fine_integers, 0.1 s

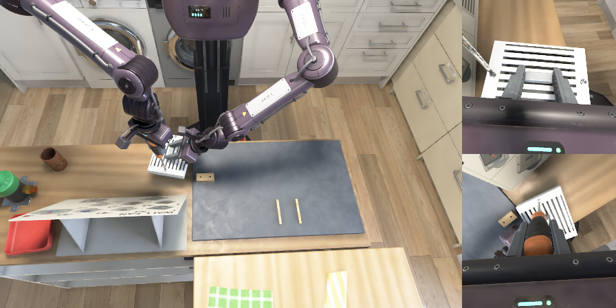R 468 -175 243, 0 0 -100, -54 -84 0, 29. L 400 -156 103, -16 -76 -63, -98 21 0, 39. Base. Camera 916 -11 1000, -48 6 -87, 6 100 4
46768,-17532,24295,-30121,8817,2,2880,40032,-15597,10328,14819,-18370,7022,3912,0,0,0

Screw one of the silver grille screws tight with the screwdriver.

46799,-17394,24331,-31386,1793,-79,17,40021,-15526,9950,14882,-18412,6981,2961,-9,2,0
